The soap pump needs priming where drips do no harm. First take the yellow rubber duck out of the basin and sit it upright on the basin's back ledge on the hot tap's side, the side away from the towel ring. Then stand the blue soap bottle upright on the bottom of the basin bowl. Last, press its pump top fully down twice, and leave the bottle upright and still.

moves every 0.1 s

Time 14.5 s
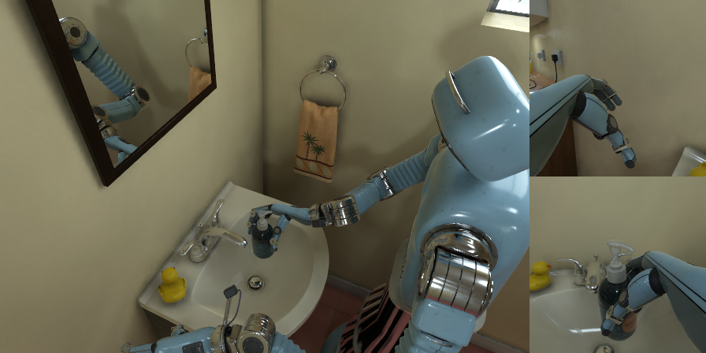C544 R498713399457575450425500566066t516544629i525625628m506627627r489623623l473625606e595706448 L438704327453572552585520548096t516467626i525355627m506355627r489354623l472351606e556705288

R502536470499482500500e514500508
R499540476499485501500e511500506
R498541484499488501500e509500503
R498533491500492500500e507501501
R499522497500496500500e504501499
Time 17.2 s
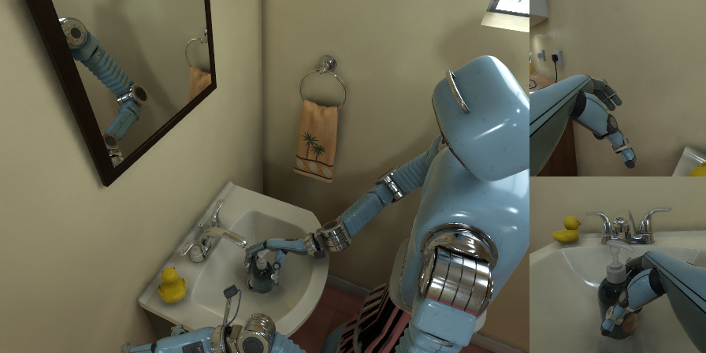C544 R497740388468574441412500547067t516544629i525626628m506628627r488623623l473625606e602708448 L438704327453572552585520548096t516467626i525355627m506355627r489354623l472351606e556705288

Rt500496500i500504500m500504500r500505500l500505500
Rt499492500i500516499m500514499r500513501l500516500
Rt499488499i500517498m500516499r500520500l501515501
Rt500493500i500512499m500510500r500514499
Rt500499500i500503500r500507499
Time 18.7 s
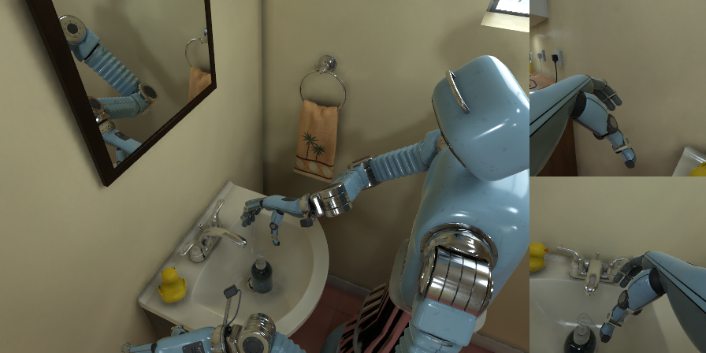C544 R496705403476592468425503566092t516535627i525643627m507643627r488644623l473646606e575695449 L438704327453572552585520548096t516467626i525355627m506355627r489354623l472351606e556705288

R485483499511509490500
R484494491509506492500e463473482
R484502488508505494500e456443503
R488508495507506495500e461440508
R491512501505506496500e480469498
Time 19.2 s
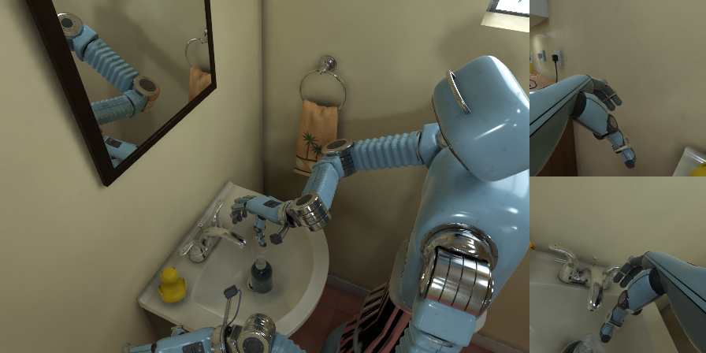C544 R489704400486598488435500576092t516535627i525643627m507643627r488644623l473646606e553673443 L438704327453572552585520548096t516467626i525355627m506355627r489354623l472351606e556705288

R495509500e493492494
R499503499501500499500
hold
hold
R500508499
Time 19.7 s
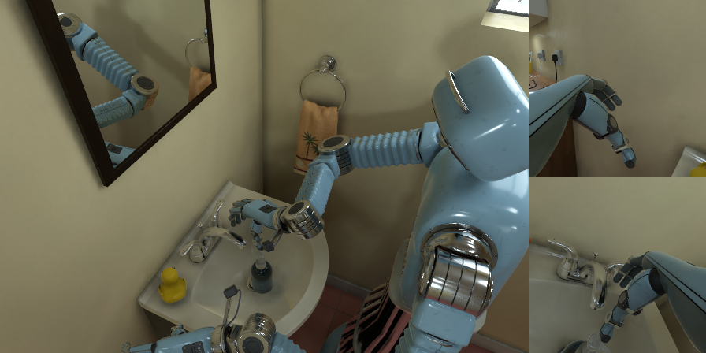C544 R487706400488599490436500577092t516535627i525643627m507643627r488644623l473646606e551671442 L438704327453572552585520548096t516467626i525355627m506355627r489354623l472351606e556705288

R500516499
R500516499
R501513499
R503512499
R503513499
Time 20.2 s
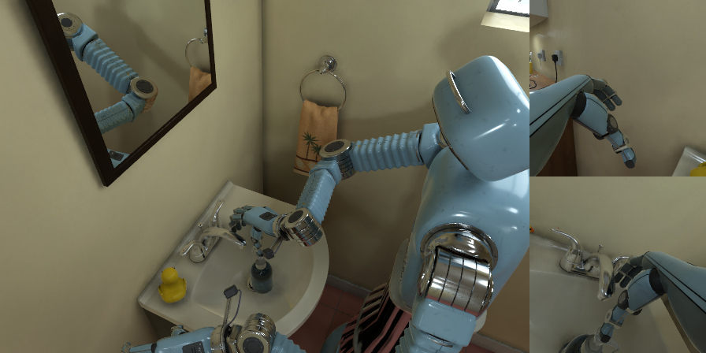C544 R487713400488599490436500577092t516535627i525643627m507643627r488644623l473646606e553675441 L438704327453572552585520548096t516467626i525355627m506355627r489354623l472351606e556705288

R503514499
R503514499
R503511499
Rt498499500
R502509500
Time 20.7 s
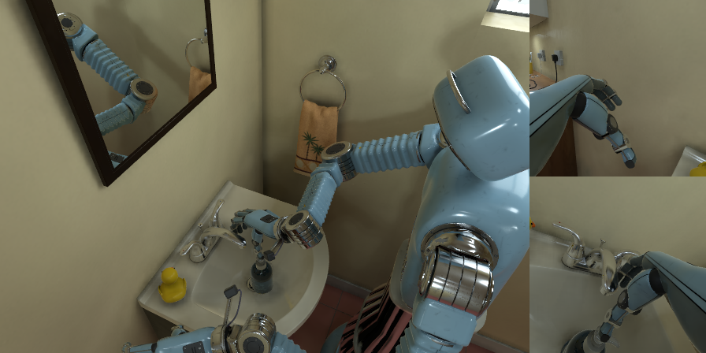C544 R488716399488599488436502577092t517535627i525643627m507643627r488644623l473646606e553676441 L438704327453572552585520548096t516467626i525355627m506355627r489354623l472351606e556705288

hold
hold
hold
R501505500
R500501501t498500500
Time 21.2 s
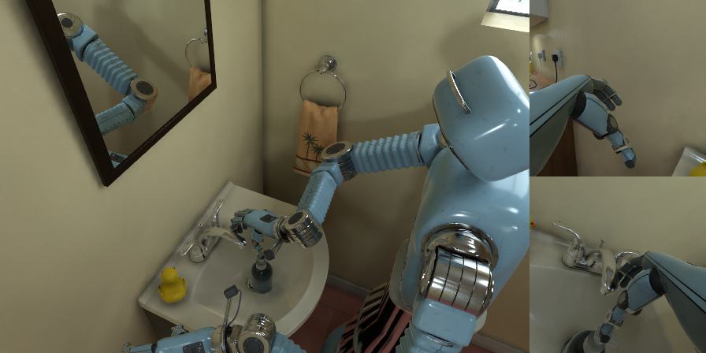C544 R488716399489599488436502577092t517534627i525643627m507643627r488644623l473646606e553676441 L438704327453572552585520548096t516467626i525355627m506355627r489354623l472351606e556705288

R500497501
R500495501t498500499
R500495501
R499494501e497494501
R499493501e496493501
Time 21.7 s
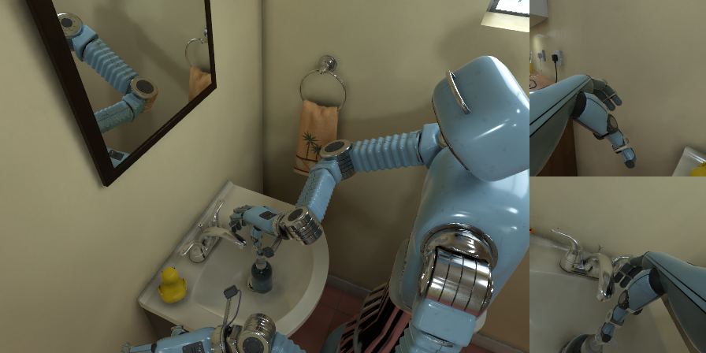C544 R487712400488599489436501577091t515536627i525643627m507643627r488644623l473646606e552674441 L438704327453572552585520548096t516467626i525355627m506355627r489354623l472351606e556705288

R499492501
Rt501498500
hold
R501503500t501499500
R502508499t501500500
